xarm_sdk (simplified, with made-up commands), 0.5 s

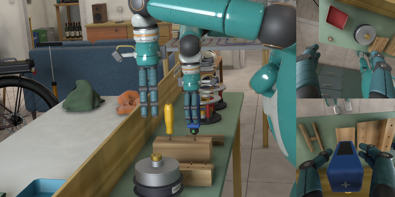R 376 -25 156, -2 1 -100, 18 98 0, 65, tips 0 -42 146, 12 41 147, -12 41 147. L 477 402 330, -1 0 -100, 0 -100 0, 126, tips 0 75 145, 12 -74 147, -12 -74 147. Base. Camera 385 1495 637, 9 -96 -26, -100 -7 -7
right.set_servo_cartesian([376.1, -25.4, 156.1, 179.8, -1.1, 169.8])
right.set_gripper_position(441)
right.move_thumb(0.0, -41.8, 145.6)
right.move_index(11.5, 40.8, 146.9)
right.move_middle(-11.5, 40.7, 146.8)
left.set_servo_cartesian([477.4, 401.7, 330.3, -179.9, 0.3, 0.1])
left.set_gripper_position(850)
left.move_thumb(0.0, 75.1, 145.4)
left.move_index(11.5, -74.0, 146.6)
left.move_middle(-11.5, -74.0, 146.6)
base.move(0.0, 0.0, 0.0)

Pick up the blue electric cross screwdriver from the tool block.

right.set_servo_cartesian([376.5, -25.5, 143.5, 179.7, -1.0, 169.7])
right.set_gripper_position(391)
right.move_thumb(0.0, -37.3, 145.6)
right.move_index(11.5, 36.3, 146.9)
right.move_middle(-11.5, 36.2, 146.8)
left.set_servo_cartesian([477.2, 401.9, 330.5, -179.9, 0.3, 0.1])
